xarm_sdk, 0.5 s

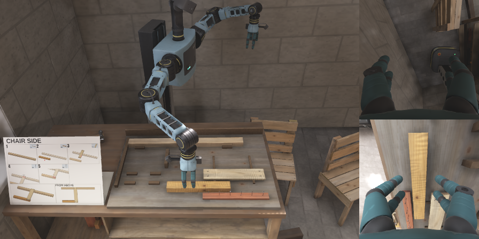R 354 -688 89, 0 0 -100, -32 95 0, 62, tips 19 -39 131, 19 39 131, -19 39 131, -19 -39 131. L 389 434 215, 0 0 -100, 0 -100 0, 112, tips 19 66 131, 19 -66 131, -19 -66 131, -19 66 131. Base. Camera 688 -1494 1083, -32 72 -61, 93 36 -6
right.set_servo_cartesian([353.6, -687.7, 89.2, 179.7, 0.0, -161.4])
right.set_gripper_position(471)
right.move_thumb(18.6, -39.5, 131.2)
right.move_index(18.6, 38.6, 130.9)
right.move_middle(-18.6, 38.6, 130.9)
right.move_ring(-18.6, -38.6, 130.9)
left.set_servo_cartesian([389.2, 433.7, 214.7, 180.0, 0.1, 0.0])
left.set_gripper_position(850)
left.move_thumb(18.6, 66.1, 131.0)
left.move_index(18.6, -66.1, 131.0)
left.move_middle(-18.6, -66.1, 131.0)
left.move_ring(-18.6, 66.2, 131.0)
base.move(0.0, 0.0, 0.0)

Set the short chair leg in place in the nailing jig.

right.set_servo_cartesian([357.0, -688.1, 46.6, 179.8, 0.7, -161.4])
right.set_gripper_position(473)
right.move_thumb(18.6, -38.6, 130.5)
right.move_index(18.6, 39.0, 130.9)
right.move_middle(-18.6, 39.0, 130.9)
right.move_ring(-18.6, -39.0, 131.0)
left.set_servo_cartesian([389.4, 433.6, 214.7, 180.0, 0.1, 0.0])
